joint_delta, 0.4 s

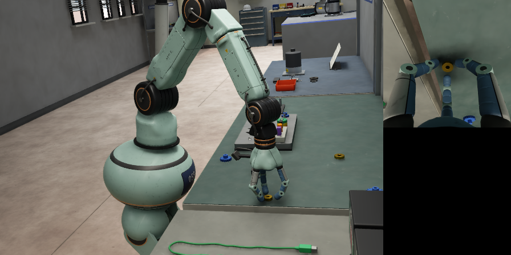R joints 30 30 114 7 30 -87, 370 -227 0, -1 0 -100, 64 77 0, 37, tips 0 -27 147, 23 13 147, -23 13 147. Torso joints 282. Base. Camera 515 -1375 572, -28 92 -29, 96 26 -11

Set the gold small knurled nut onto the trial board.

R499506500501494499483t500511500i492496500m507496500
